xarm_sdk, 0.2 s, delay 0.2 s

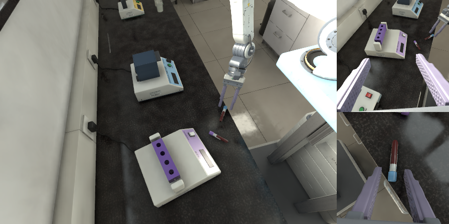R 476 -308 827, 36 45 -82, 78 -62 0, 39. L 559 207 1199, 35 -75 -55, -91 -42 0, 80. Camera 756 95 1485, -3 -56 -83, -97 22 -12
right.set_servo_cartesian([476.0, -307.9, 827.2, -179.9, -35.1, 51.7])
right.set_gripper_position(415)
left.set_servo_cartesian([559.2, 206.7, 1199.2, 179.7, -56.3, -64.7])
left.set_gripper_position(850)

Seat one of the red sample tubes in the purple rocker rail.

right.set_servo_cartesian([476.0, -307.6, 816.6, -179.9, -35.1, 51.5])
left.set_servo_cartesian([559.1, 206.7, 1199.3, 179.7, -56.3, -64.7])
